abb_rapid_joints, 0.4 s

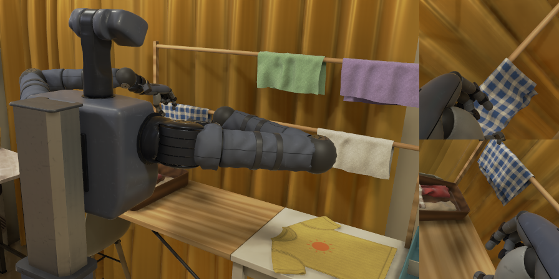R joints 81 59 -79 135 53 -56 47, 462 -99 245, 20 16 -97, 77 59 26, 20, tips 15 23 124, 15 71 125, 6 43 74, -10 40 66, -21 39 59. L joints 105 55 -94 115 54 -49 51, 598 148 342, 41 -10 -90, -81 40 -42, 20, tips 15 -23 124, 16 -71 125, 6 -43 74, -10 -40 66, -22 -39 59. Torso joints 703. Base. Camera -715 -689 680, 86 43 -28, 46 -89 4
T_ROB_R: MoveAbsJ [80.7,59.1,-78.9,134.9,53.4,-55.6,47.5], vmax, fine, tool0;
T_ROB_R: g_MoveTo 19.8;
T_ROB_R: Set_thumb [15.0,22.5,124.3];
T_ROB_R: Set_index [15.2,71.4,125.2];
T_ROB_R: Set_middle [6.1,43.2,74.3];
T_ROB_R: Set_ring [-9.8,39.9,66.0];
T_ROB_R: Set_little [-21.1,39.3,59.3];
T_ROB_L: MoveAbsJ [104.9,54.9,-94.5,115.4,53.5,-48.9,51.2], vmax, fine, tool0;
T_ROB_L: g_MoveTo 19.6;
T_ROB_L: Set_thumb [15.1,-22.7,124.1];
T_ROB_L: Set_index [15.6,-71.5,125.2];
T_ROB_L: Set_middle [6.0,-43.2,74.4];
T_ROB_L: Set_ring [-10.2,-40.0,66.3];
T_ROB_L: Set_little [-21.8,-39.0,59.3];
Set_torso [702.7];
Set_base [0.0,0.0,0.0];

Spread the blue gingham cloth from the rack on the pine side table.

T_ROB_R: MoveAbsJ [84.6,51.1,-77.6,128.6,55.0,-61.9,56.4], vmax, fine, tool0;
T_ROB_R: g_MoveTo 19.5;
T_ROB_R: Set_thumb [15.2,23.2,124.4];
T_ROB_R: Set_index [14.9,70.6,125.1];
T_ROB_R: Set_little [-21.6,39.2,59.3];
T_ROB_L: MoveAbsJ [106.5,54.4,-94.7,113.0,55.8,-53.4,50.3], vmax, fine, tool0;
T_ROB_L: g_MoveTo 19.8;
T_ROB_L: Set_thumb [15.2,-22.5,124.1];
T_ROB_L: Set_index [15.5,-71.5,125.2];
T_ROB_L: Set_middle [5.9,-43.2,74.5];
T_ROB_L: Set_ring [-10.4,-40.2,65.6];
T_ROB_L: Set_little [-21.6,-39.0,59.4];
